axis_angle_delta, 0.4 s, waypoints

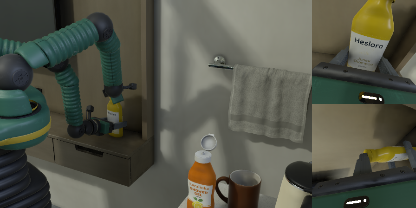R 628 126 951, 54 75 -39, 6 -49 -87, 0. L 652 142 793, 96 20 -21, 21 -98 0, 77. Base. Camera -347 -1232 1540, 62 69 -36, 74 -67 0

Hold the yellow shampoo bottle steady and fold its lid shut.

right position: -0.3 0.0 -3.0; rotation: -0.83 0.56 -0.01 3.6; gripper: 0.0
left position: 0.1 -0.1 0.1; rotation: -0.90 0.07 -0.43 0.3; gripper: 7.2
base: 0.0 0.0 0.0
